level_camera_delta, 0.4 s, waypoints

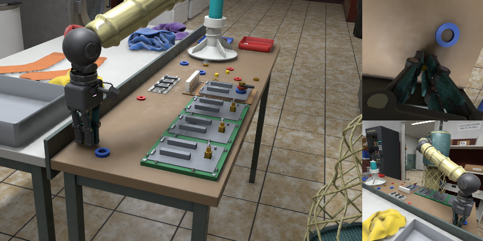R -210 493 931, 1 100 0, -43 0 -90, 9. Camera 515, 2 42 91, 100 -5 0

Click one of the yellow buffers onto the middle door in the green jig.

R518445506500512500491
